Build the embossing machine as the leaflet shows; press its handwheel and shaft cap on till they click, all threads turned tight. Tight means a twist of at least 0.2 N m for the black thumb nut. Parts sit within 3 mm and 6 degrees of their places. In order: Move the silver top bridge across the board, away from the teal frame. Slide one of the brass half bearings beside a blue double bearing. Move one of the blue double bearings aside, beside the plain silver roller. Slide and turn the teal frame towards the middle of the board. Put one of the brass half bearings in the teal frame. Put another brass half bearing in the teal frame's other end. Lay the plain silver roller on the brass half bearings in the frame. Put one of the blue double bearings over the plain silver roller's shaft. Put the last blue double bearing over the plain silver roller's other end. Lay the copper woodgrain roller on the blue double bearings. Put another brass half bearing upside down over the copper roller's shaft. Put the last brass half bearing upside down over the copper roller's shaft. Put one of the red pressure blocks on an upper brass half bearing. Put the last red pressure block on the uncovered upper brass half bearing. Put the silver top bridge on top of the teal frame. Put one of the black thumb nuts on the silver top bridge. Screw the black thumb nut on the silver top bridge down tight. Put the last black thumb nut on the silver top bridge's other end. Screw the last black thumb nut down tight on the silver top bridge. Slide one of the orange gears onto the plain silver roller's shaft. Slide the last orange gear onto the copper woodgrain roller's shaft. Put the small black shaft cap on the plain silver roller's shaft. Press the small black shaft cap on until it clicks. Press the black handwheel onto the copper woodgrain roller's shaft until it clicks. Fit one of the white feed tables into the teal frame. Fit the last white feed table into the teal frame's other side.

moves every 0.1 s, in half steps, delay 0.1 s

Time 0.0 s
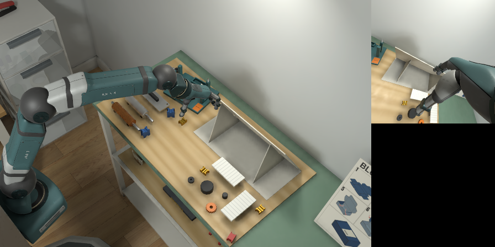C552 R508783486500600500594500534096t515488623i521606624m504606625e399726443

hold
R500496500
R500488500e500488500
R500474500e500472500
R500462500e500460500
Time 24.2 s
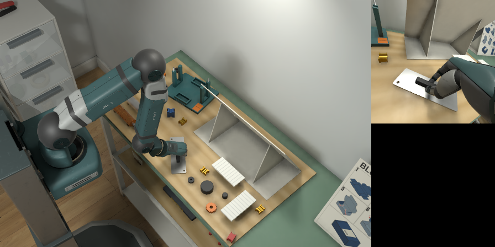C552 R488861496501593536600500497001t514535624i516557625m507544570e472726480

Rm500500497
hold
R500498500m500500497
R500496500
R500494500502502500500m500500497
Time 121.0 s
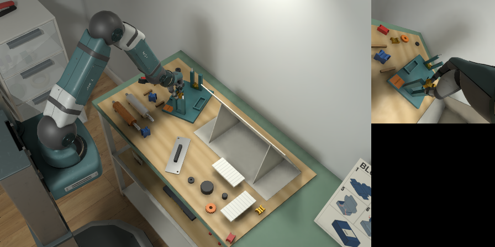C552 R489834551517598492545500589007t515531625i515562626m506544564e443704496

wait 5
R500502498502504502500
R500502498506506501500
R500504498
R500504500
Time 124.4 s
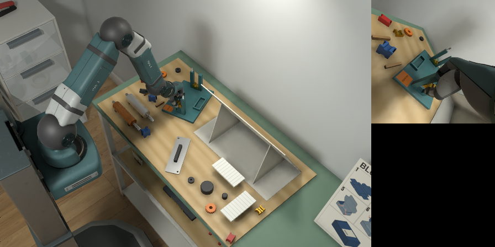C552 R489849551517598494548498588008t515530624i515562626m506545563e448715503

R500532500
R500522500
R500512500
hold
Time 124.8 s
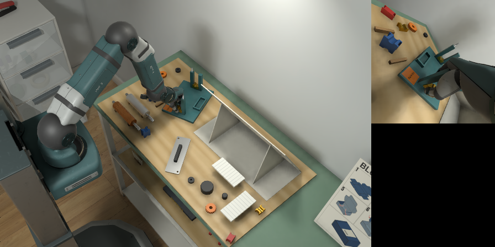C552 R489857551517598494548497588008t515530624i515561626m506545563e451721506

hold
hold
Rt500504499i500496499
Rt500499500i500499500
Rt500498500i500502500
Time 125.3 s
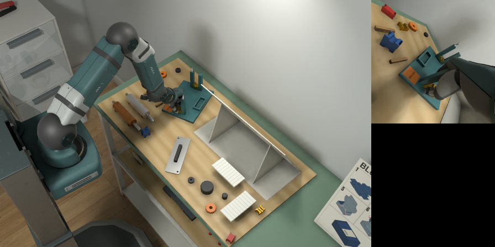C552 R489857551517598494548497588009t515530624i515562626m506545563e451722506

Rt500496500i500504500
Rt500494500i500508500m500500502
Rt500496500i500506500m500497504
Rt500499500m500499504
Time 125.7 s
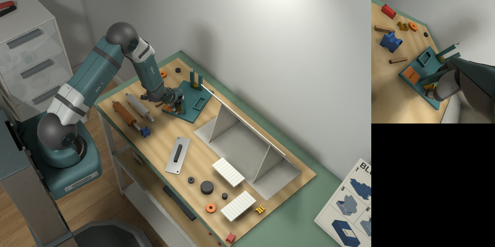C552 R489857551517598494548497588017t515525624i515568626m506545564e451722506

Rm500499507
Ri500500499m500500506
Rm500500502
Ri500499500m500500502
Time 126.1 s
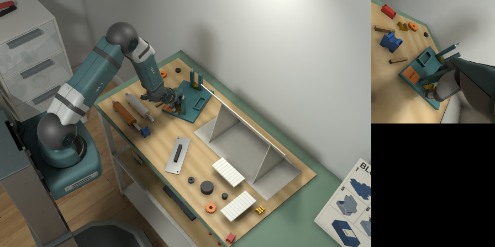C552 R489857551517598494548497588017t515525624i515569625m506543572e451722506

Rm500500502
hold
R500490500
R500472500
R500452498
R500436500
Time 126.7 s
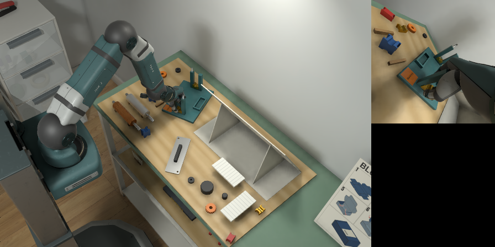C552 R489853551517598494548497588016t515525624i515569626m507543574e450720505

R500428500
R500424500
R494428499501502504500
R486438502501506508500
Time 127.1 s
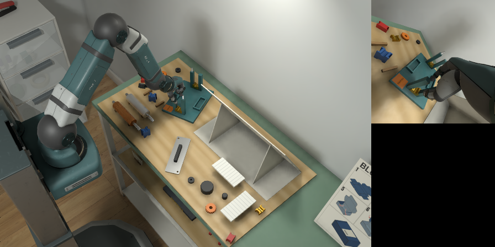C552 R488838551517598494548497588016t515525624i515569626m507543574e445708499

R473452507502508512500
R459470511501512518500
R445484511502516524500t500492500i500508500
R435494513501520528500
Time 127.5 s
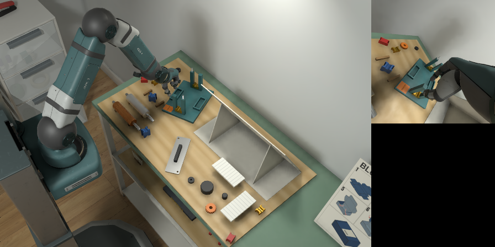C552 R481830552506600495554501584017t515524624i515569626m507543574e439700495

R429500514501522528500
R426504516501524528500
R428516516498524527500
R430532516496522525500
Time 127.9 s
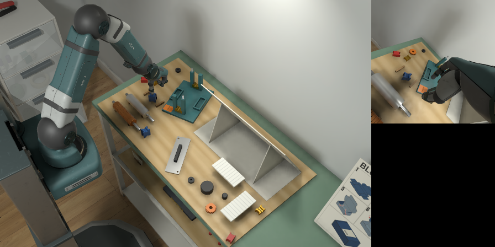C552 R466830555485599496566513574028t515517624i515577626m506543574e433698496

R434550515496520523500
R440564514495518519500
R447568513497516517500
R457562509496514513500
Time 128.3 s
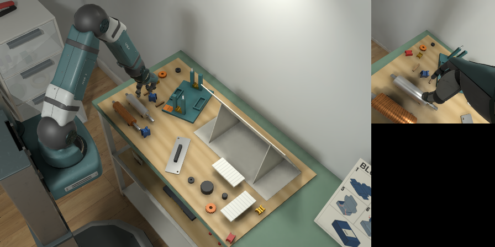C552 R452841558469595496573526563028t515517624i515577626m506543574e431703503

R471544507497510509500
R486520502
hold
hold
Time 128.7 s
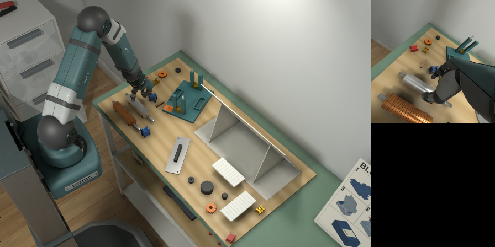C552 R447848559464593497575531559028t515517624i515577626m506543574e431710510

hold
hold
R496516501
R494532499500498500500
R492544499
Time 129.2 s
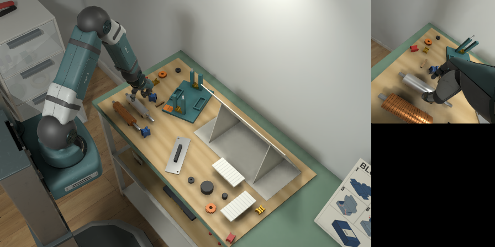C552 R447849559464593497575531559028t515517624i515577626m506543574e431711510

R492546499500498500500
R494540499
R495530497
R498514498
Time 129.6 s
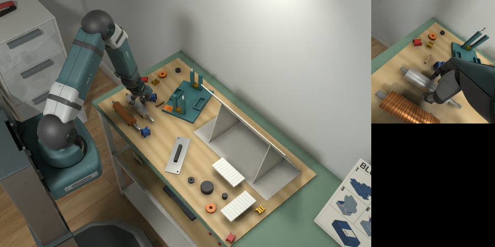C552 R445859559464593496574531560028t515517624i515577626m506543574e433718515

hold
R500500500
Rt500506500i500494500
hold
Ri500494500
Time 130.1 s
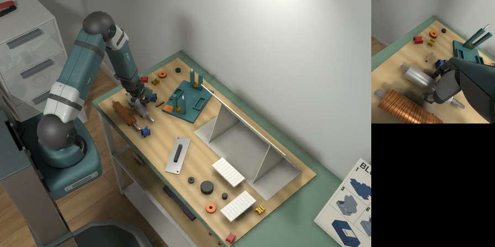C552 R445861559464593496574531560026t515518624i515575626m506543574e433719516

Rt500504500i500494500
Rt500504500i500499500
Rt500500499i500497499
Rt501516496i502481495m500500499
Rt503532489i505465487m500500497
Rt505543481i508456478
